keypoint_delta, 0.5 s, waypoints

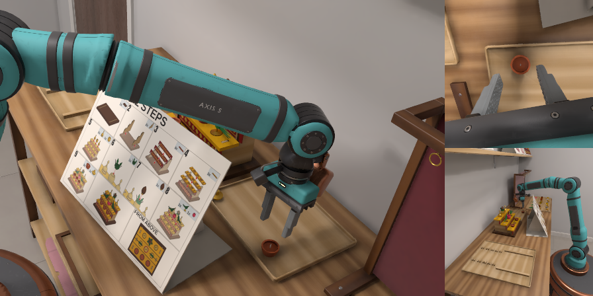R 180 685 694, -11 99 -10, -67 0 75, 51. Base. Camera 1543, 6 59 81, 100 -10 0

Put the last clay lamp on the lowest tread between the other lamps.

R501570501500500500499500499 B500500500
